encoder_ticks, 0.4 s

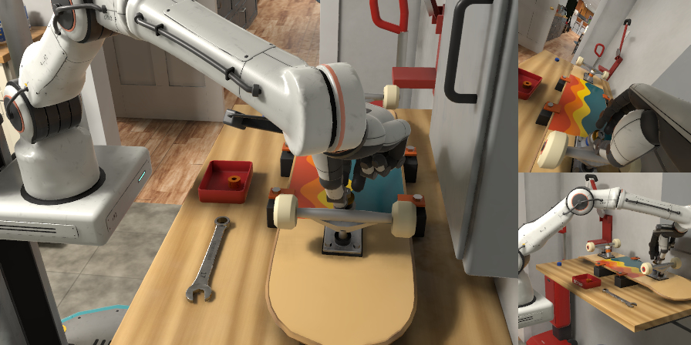R joints 36 44 59 7 121 -150, 643 -199 142, 2 27 -96, 30 92 26, 20, tips 21 46 176, 33 87 178, 9 87 177, -14 57 94, -30 55 84. Torso joints 492. Base. Camera 647 -902 573, -16 85 -50, 99 16 -4
2452,2544,2722,2126,3425,338,20,21,46,176,33,87,178,9,87,177,-14,57,94,-30,55,84,492,0,0,2048

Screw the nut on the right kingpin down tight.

2453,2541,2728,2133,3417,350,12,21,50,176,33,83,178,9,83,177,-14,57,94,-30,55,85,492,0,0,2048
